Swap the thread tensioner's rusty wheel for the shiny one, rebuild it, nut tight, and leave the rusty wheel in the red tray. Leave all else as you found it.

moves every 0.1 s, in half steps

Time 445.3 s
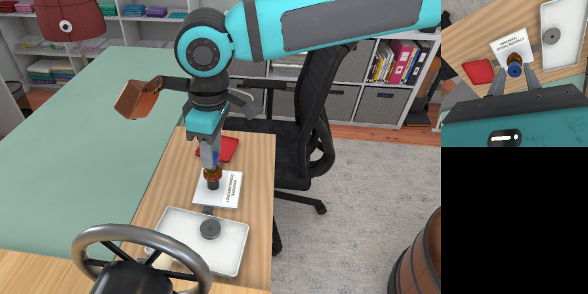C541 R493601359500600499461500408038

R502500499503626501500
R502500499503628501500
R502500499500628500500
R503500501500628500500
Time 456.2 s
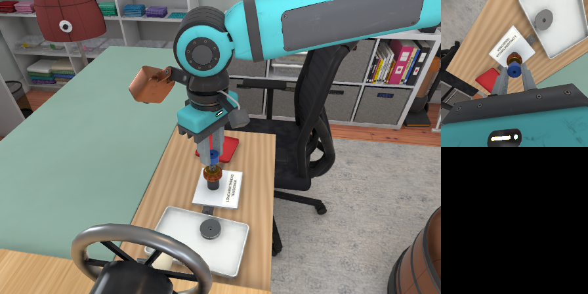C541 R493600359500600500444500417027

R503498501498402501500
R503500501500444500500
R503500501
hold
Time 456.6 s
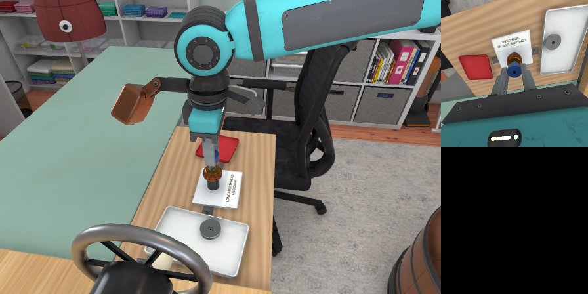C541 R493600359500600500484500401027

hold
R502484499
R497468499
R473460494
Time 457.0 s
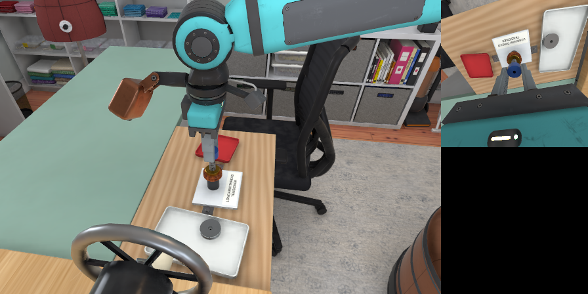C541 R493598359500600500485500401027

R445468489
R423512484
R422554482
R444594487
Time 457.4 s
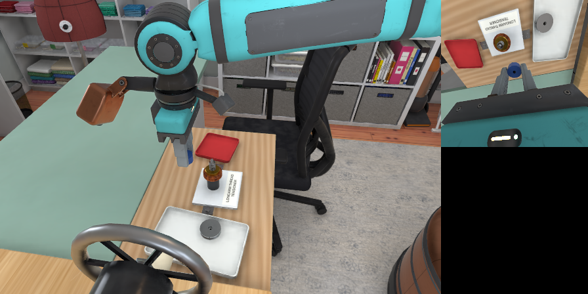C541 R479600356501600500485500401027

R469606494
R488598499
R497578499
R502556499
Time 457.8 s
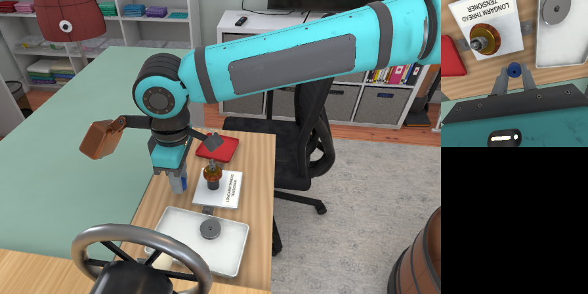C541 R476618355500600500484500401027

R504536500
R503522501
R503514501
hold
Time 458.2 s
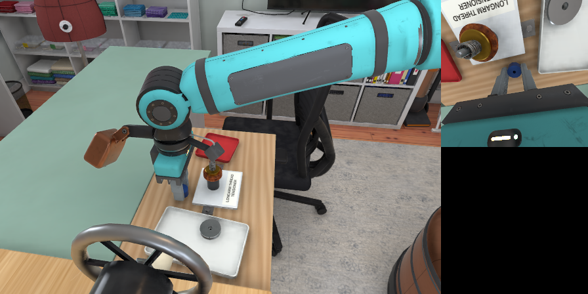C541 R476622355500600500484500401027

R503504501
hold
hold
R503502501500500500512
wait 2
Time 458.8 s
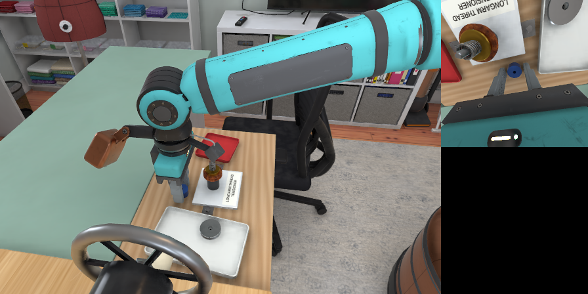C541 R476622355500600500484500401039

hold
R503490501
R503476501
R503450501
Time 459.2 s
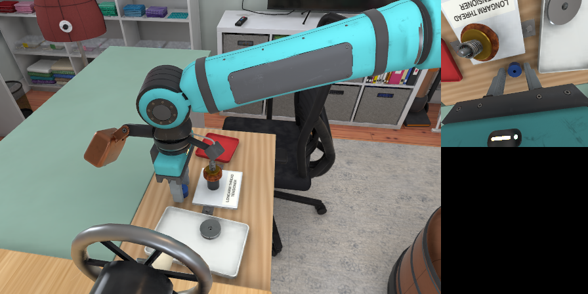C541 R476621355500600500484500401039

R502420499
R510396502
R527388506
R553404512
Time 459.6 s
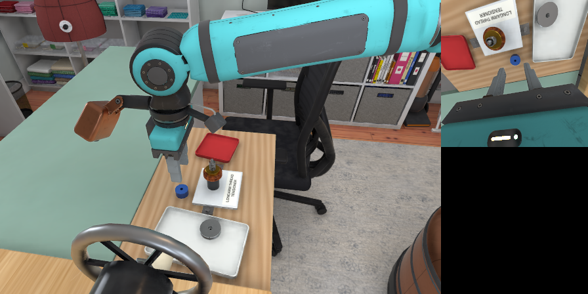C541 R477606355500600500484500401039

R584434518
R589484518
R566536515
R534566507
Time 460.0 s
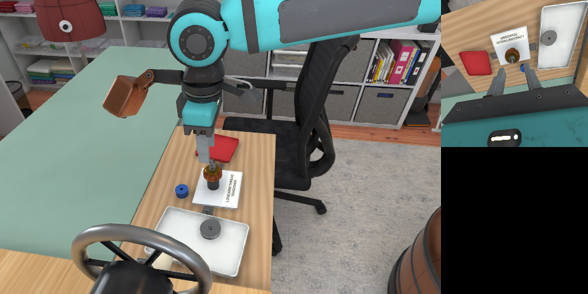C541 R491596358500600500484500401039

R512562503
R507536501
hold
hold
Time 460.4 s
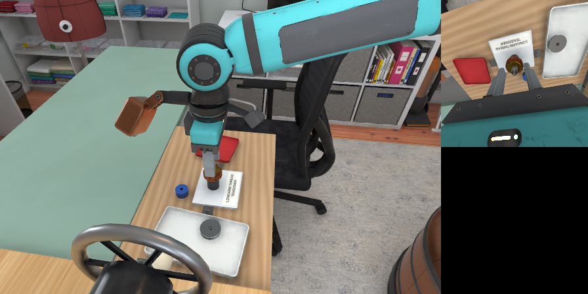C541 R494607359500600500484500401039

hold
hold
R502500499500500500471
hold
hold
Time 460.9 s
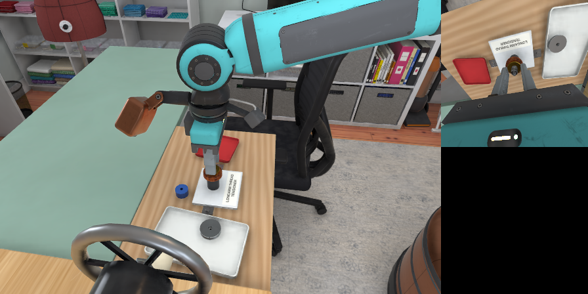C541 R494607359500600500484500401015

hold
R501492502
R501480502
R503462501500500500497
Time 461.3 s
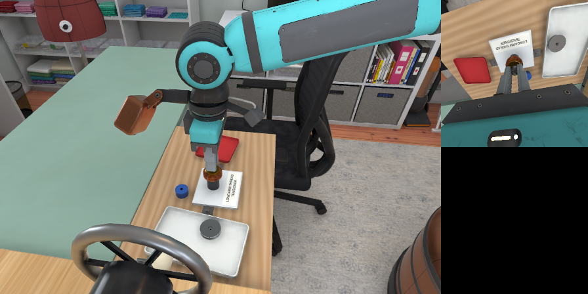C541 R493606359500600500484500401013

R503444501
R488436503
R463440510
R431464517
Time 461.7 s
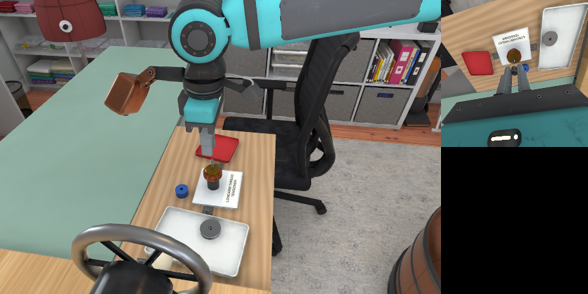C541 R491594359500600500484500401013

R409498522
R405536522
R417566521
R441586515
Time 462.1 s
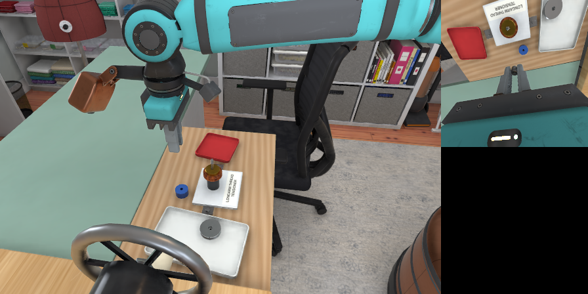C541 R476596363501600500485500401013

R469598509
R488594503
R498578501
R500556500
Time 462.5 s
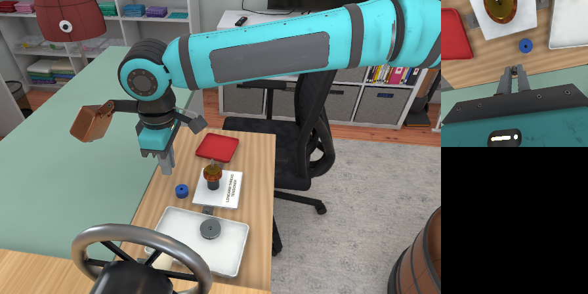C541 R469614364501600500484500401013

R503538501
R503524501
R503516501
R502508499
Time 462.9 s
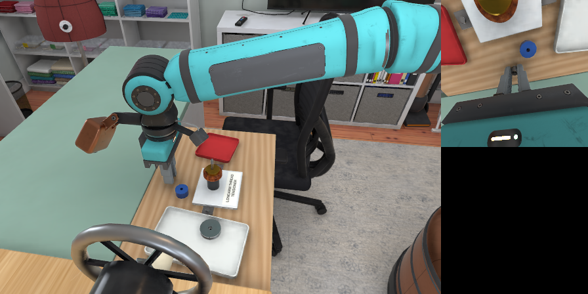C541 R469621364501600500484500401013

R502504499
hold
R503502501
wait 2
R503502501500500500528
hold
